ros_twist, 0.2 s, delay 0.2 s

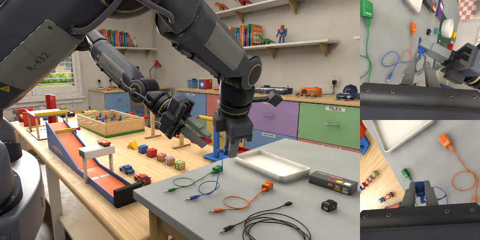R 592 -218 104, 27 38 -88, -30 -84 -46, 17. L 542 -172 128, 38 -77 -52, 14 -51 85, 19. Camera 165 -693 304, 50 84 -19, 86 -51 -2

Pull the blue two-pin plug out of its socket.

right_twist: {linear: {x: 0.000, y: 0.000, z: 0.000}, angular: {x: 0.00, y: 0.00, z: 0.00}}
right_gripper: {position: 0.001}
left_twist: {linear: {x: 0.028, y: -0.062, z: -0.049}, angular: {x: 0.00, y: 0.00, z: 0.00}}
left_gripper: {position: 0.019}
